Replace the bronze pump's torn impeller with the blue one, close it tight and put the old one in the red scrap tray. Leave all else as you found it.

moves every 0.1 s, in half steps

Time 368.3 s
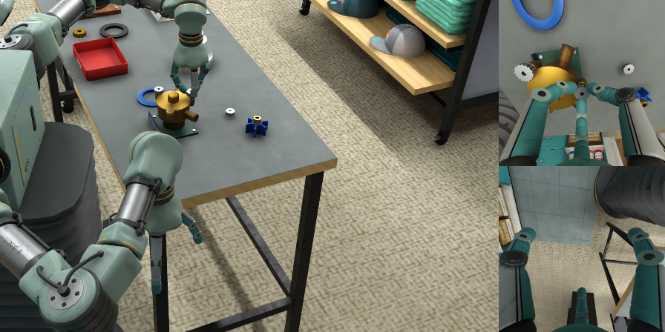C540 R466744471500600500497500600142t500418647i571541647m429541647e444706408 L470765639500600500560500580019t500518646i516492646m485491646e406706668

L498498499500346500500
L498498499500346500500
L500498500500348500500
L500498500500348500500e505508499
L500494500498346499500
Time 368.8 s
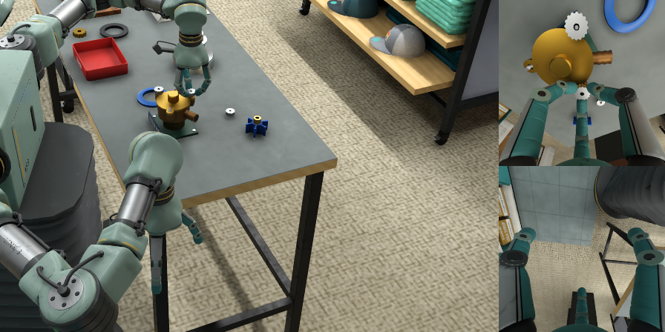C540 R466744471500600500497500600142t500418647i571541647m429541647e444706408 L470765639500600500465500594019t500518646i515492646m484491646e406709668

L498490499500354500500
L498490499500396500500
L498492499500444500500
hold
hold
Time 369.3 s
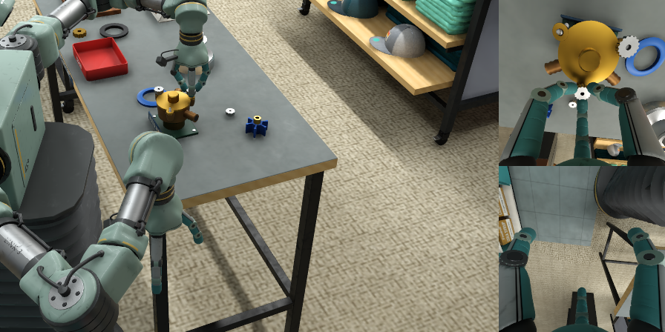C540 R467744471500600500497500600142t500418647i571541647m429541647e444706408 L470764639500600500408500540019t500518646i515492646m484492646e406710668

hold
hold
L498490499
L498480499
L502472504
L507466511501506498500
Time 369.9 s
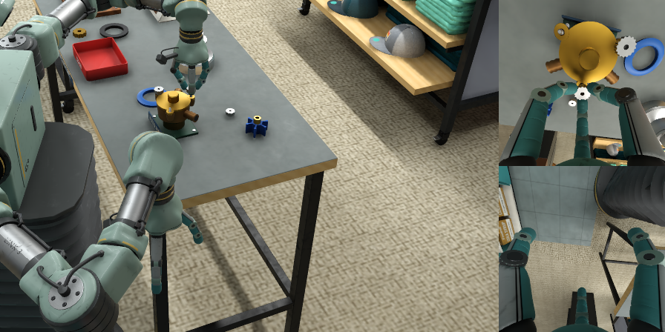C540 R467744471500600500497500600142t500418647i571541647m429541647e444706408 L471762639500600500408500540019t500518646i515492646m484492646e406709668

L518470524501544498500e513476494
L529474537500584500500t501489495i489508494m511509494e518474492
L541482553500618500500e525472489
L548490564502630501500
L553502569503634499500
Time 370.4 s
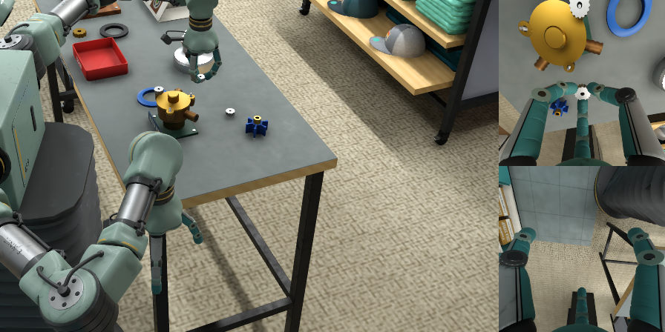C540 R466745471500600500497500600142t500418647i571541647m429541647e444706408 L477758648500600499445500583019t500518646i515492646m483492646e409704667

L553514569503634499500
L547532563501636498500
L539554552501640498500
L530572540501644498500
L518582524503646499500
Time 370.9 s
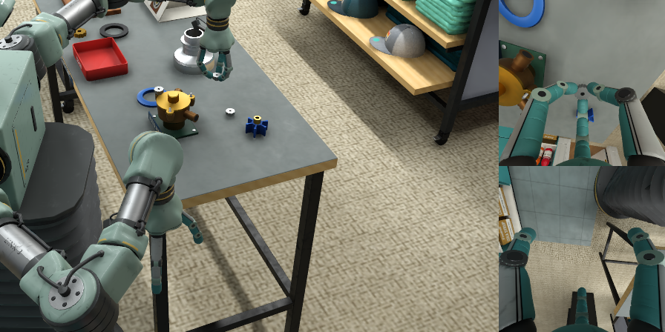C540 R467744471500600500497500600142t500418647i571541647m429541647e444706408 L487766661500600499540501592019t500518646i515492646m483492646e417705664

L509582512503648499500
L501576503503648499500
L498566499501648498500
L497554498500646500500
L498544499500626500500
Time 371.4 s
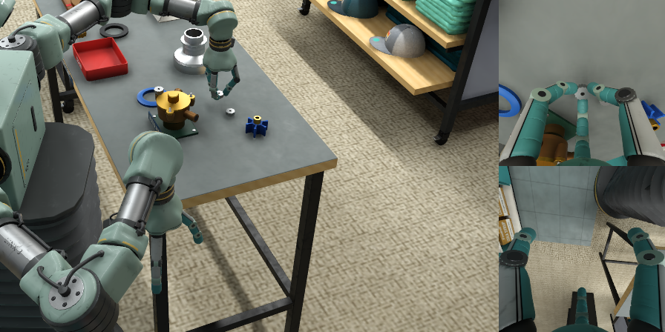C540 R466744471500600500497500600142t500418647i571541647m429541647e444706408 L489782662500600500600500509019t500518646i515492646m483492646e419710663

L498534499500580500500
L499522497501538498500t501489495i490509494m511508495
hold
hold
hold
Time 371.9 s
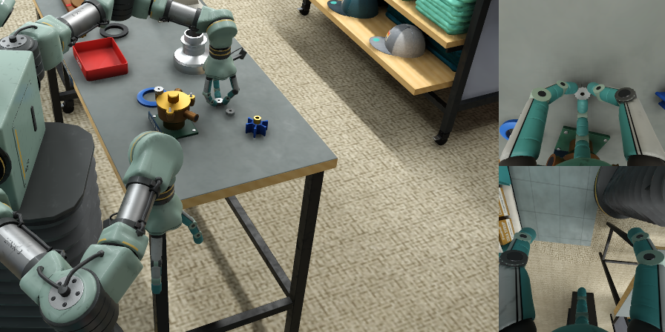C540 R466744471500600500497500600142t500418647i571541647m429541647e444706408 L489787662500600500596500473019t500518646i515493646m484492647e420712662

hold
Lt501491496i491506495m508506495
L498496499t500496498i497502498m503502498
Lt500501500i501500500m499500500
L498492499t500502500i502499500m498499500
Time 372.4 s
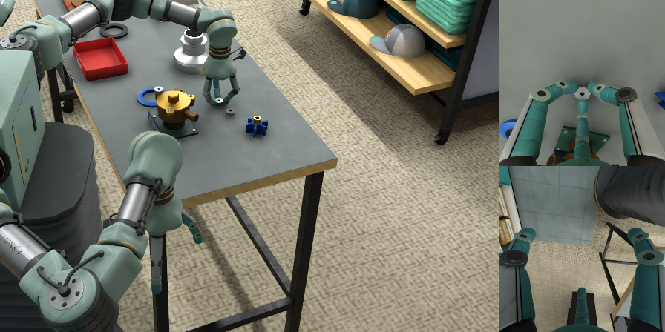C540 R467744471500600500497500600142t500418647i571541647m429541647e444706408 L489787662500600500596500473020t500519647i516492646m483491646e420712662

L497478498t500503500i503499500m497499500
L497460498500504500500t500504500i503498500m496498500
L497428498500522500500t500504500i504497500m496497500e501462498
L493400496500548500500m498498500
L479378488500584500500i502498501
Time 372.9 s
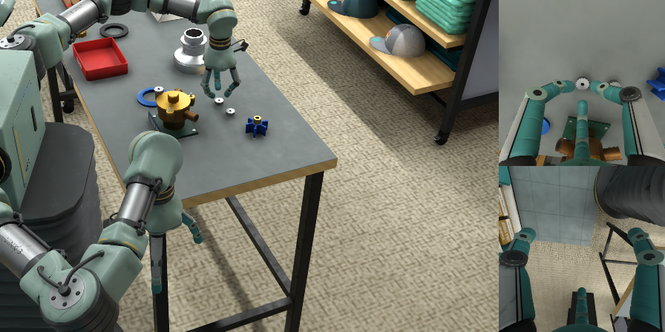C540 R467744471500600500497500600142t500418647i571541647m429541647e444706408 L489778662500600500593500463031t500524647i520489646m479489647e419706663

L459376479500612500500i501498501m500499500
L427398463502630501500
L401426448502636501500
L382460437502640501500
L373482432501640503500
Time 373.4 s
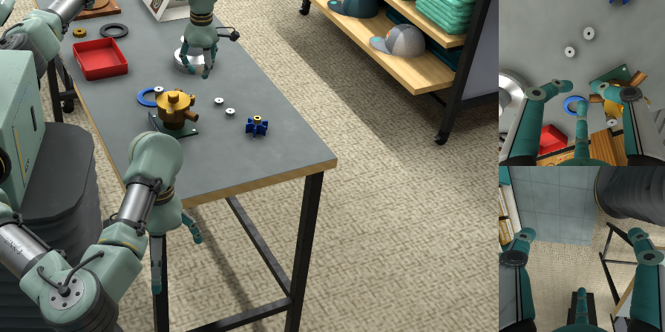C540 R466744471500600500497500600142t500418647i571541647m429541647e444706408 L474758655501600500529500404033t500525647i521488647m479488647e404700668

L375496433501640503500
L383502435501640503500
L402514446499640502500
L424526456499636502500
L453536473499616502500
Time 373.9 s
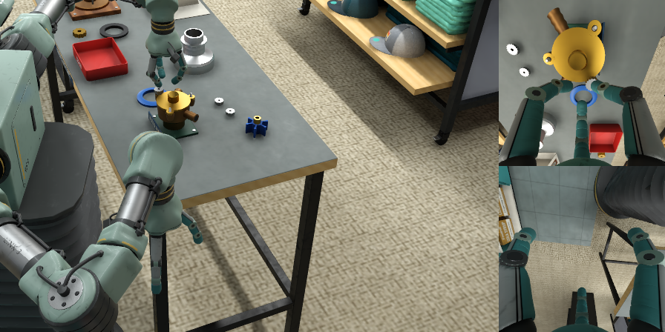C540 R466744471500600500497500600142t500418647i571541647m429541647e444706408 L453759643501600500442501419033t500525647i521488647m479488647e387707672

L477536487500592500500t500496500i496502500m504502500
L491526495500556500500t500495500i495503500
L497514498500528500500t500495500m504503500
Lt500495500i496503500m505503500
Lt500500499i500501500
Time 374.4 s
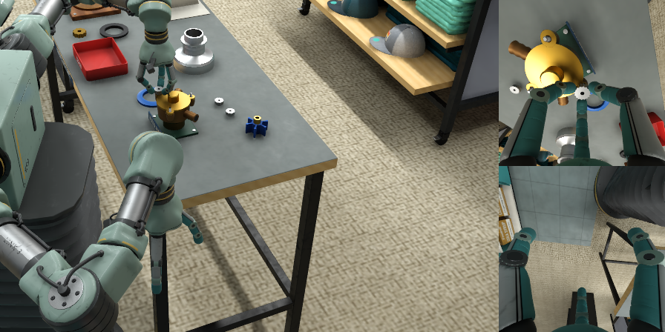C540 R467744471500600500497500600142t500418647i571541647m429541647e444706408 L449765641501600500409500459023t500520647i516490647m483490647e385709672

L498500499t500499499i499501499m501501499
Lt500494497i494504496m507504496
Lt500489496i488507494m512507493
Lt500487495i485509492m515509492
hold
Li487509493
L498500499502472501500
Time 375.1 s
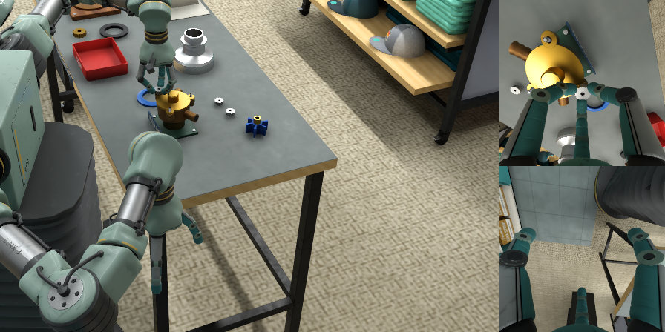C540 R466744471500600500497500600142t500418647i571541647m429541647e444706408 L449765641501600500409500459020t500519646i514491645m484491646e385709672

L498500499501426503500
L498500499499382502500
L498500499499358502500
L498498499500350500500i486506493m513511492
L497498498500348500500
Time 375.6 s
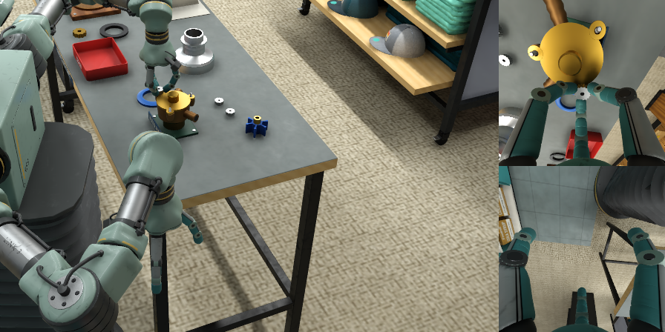C540 R466744471500600500497500600142t500418647i571541647m429541647e444706408 L449766641500600500461500408019t500518646i515492646m485490646e386709672

L497498498500348500500
L497498498500348500500
L499498497500350500500
L499498497500350500500e504494498
L499498497500350500500
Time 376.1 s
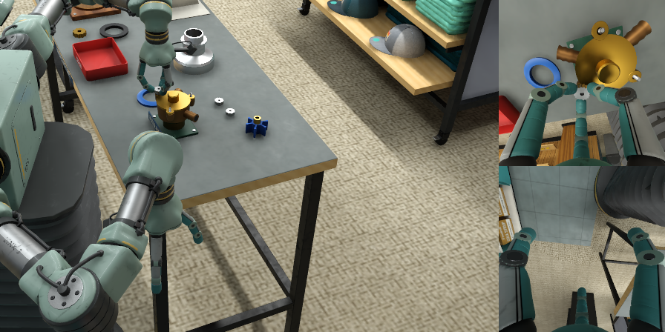C540 R466744471500600500497500600142t500418647i571541647m429541647e444706408 L448766641500600500572500431019t500518646i515491646m485490646e386710672

L499498497501350498500i485506493m512512492
L499498497501350498500
L499498497501348498500
L499498497500348500500
L499498497500348500500
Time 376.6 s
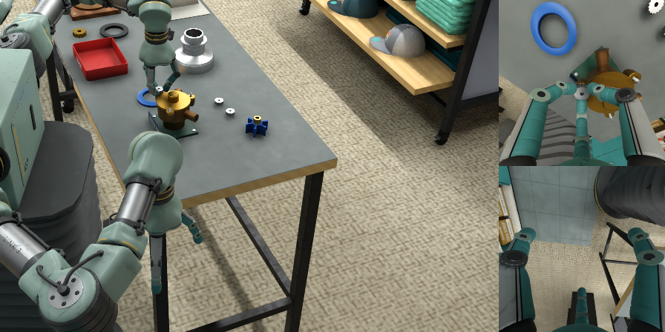C540 R466744471500600500497500600142t500418647i571541647m429541647e444705408 L448766641500600500594500533019t500518646i515491646m485491646e386709672

L499498497500350500500
L499498497500350500500
L499498497499350497500
L501498498501350498500
L500498500501350498500
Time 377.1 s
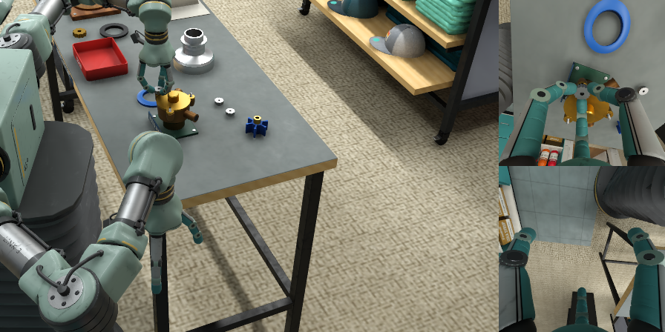C540 R466744471500600500497500600142t500418647i571541647m429541647e444705408 L448765641500600500525500597019t500518646i515491646m485491646e386710672

L500498500500350500500
L500498500498348499500
L500498500498348499500
L500498500500348500500e504500498
L500498500500350500500
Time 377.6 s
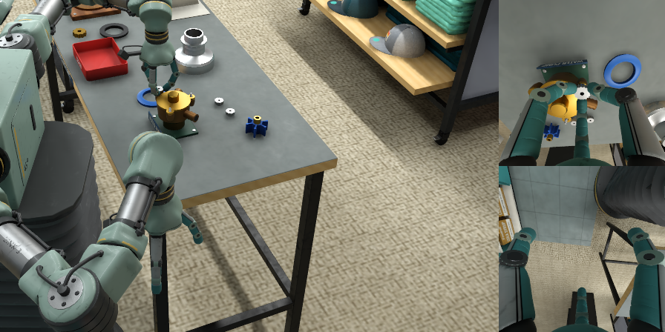C540 R466744471500600500497500600142t500418647i571541647m429541647e444705407 L448765641500600500419500558019t500518646i515491646m484491646e386710672

L498498499500376500500
L498498499501422498500
hold
hold
hold
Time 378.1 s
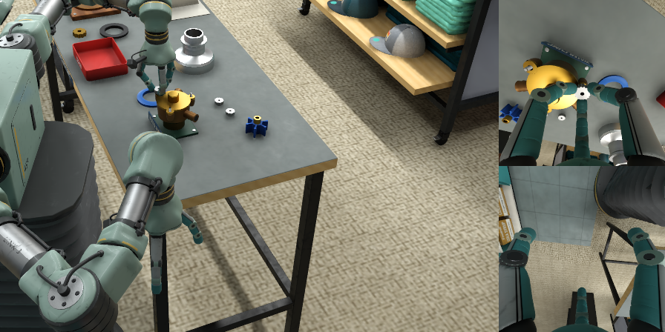C540 R466744471500600500497500600142t500418647i571541647m429541647e444705407 L448765641500600500401500517019t500518646i515491646m484491646e386710672

hold
Lt500491496i489505495m509508495
L498496499500508500500t500497499i496502499m503503499
L498494499500550500500t500501500i501500500m499500500
L498492499500598500500t500502500i502499500m498499500
L497494501500634500500
L497494501500650500500
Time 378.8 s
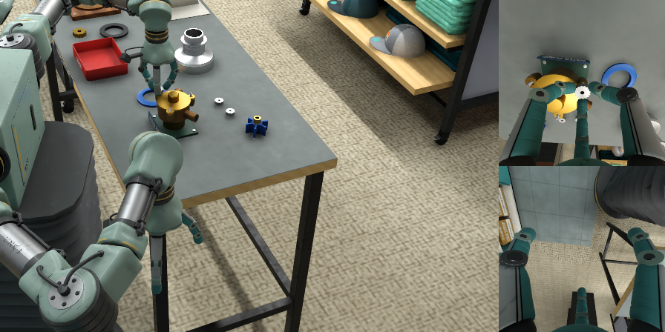C540 R467744471500600500497500600142t500418647i571541647m429541647e444705407 L449765641500600500413500548024t500520647i516490646m482490646e386710672

L498496499500654500500
L498496499500654500500
L498498499502654501500
L498498499503654499500
L499498497501656498500
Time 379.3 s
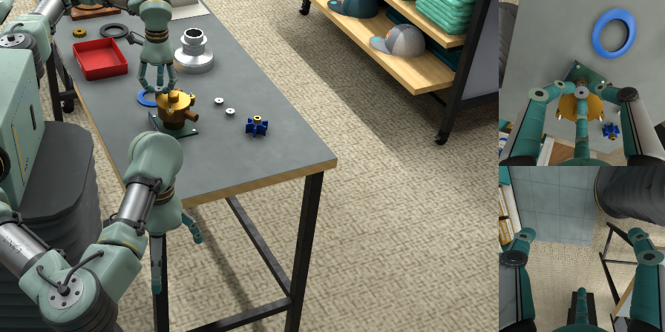C540 R466744471500600500497500600142t500418647i571541647m429541647e444705408 L448765641500600500516500599025t500520646i517490646m482490646e386710672

L499496497500654500500
L498496499500654500500
L498496499502654501500
L498498499500656500500
L497498498500656500500
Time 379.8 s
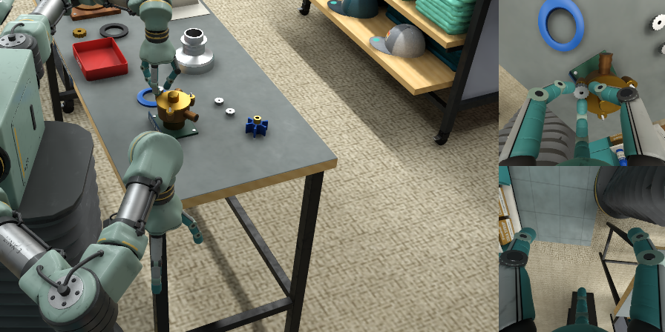C540 R466744471500600500497500600142t500418647i571541647m429541647e444705407 L449765641500600500596500528025t500520646i517490646m482490646e386710672

L497498498500654500500
L497496498501654498500
L498496499501654498500
L498496499500654500500t500501500
L498498499502654501500i501500500
